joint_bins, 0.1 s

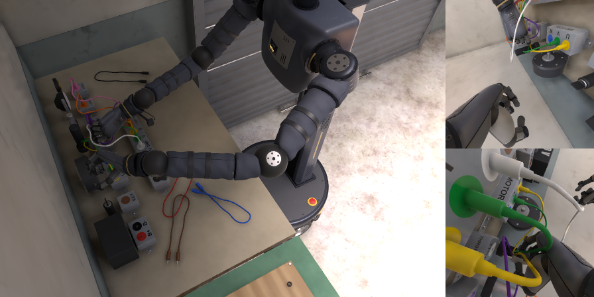R joints 38 9 -31 70 -16 -32 -33, 774 -154 104, 77 -52 -36, 57 82 4, 1, tips 18 34 107, 21 55 109, 7 45 62, -11 43 56, -22 42 51. L joints 71 24 -63 57 85 -26 -96, 825 127 230, 91 5 -41, -6 100 0, 11, tips 17 -29 106, 17 -65 108, 6 -44 74, -10 -40 66, -21 -39 60. Torso joints 758. Base. Camera 751 811 1214, -26 -51 -82, -89 46 0

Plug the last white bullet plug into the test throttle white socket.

126 127 130 125 124 133 131 1 128 128 128 128 128 128 128 128 128 128 128 128 128 128 128 128 128 128 128 128 128 128 28 128 128 128 128 128 128 128 128 128 128 128 128 128 128 128 128 128 128 128
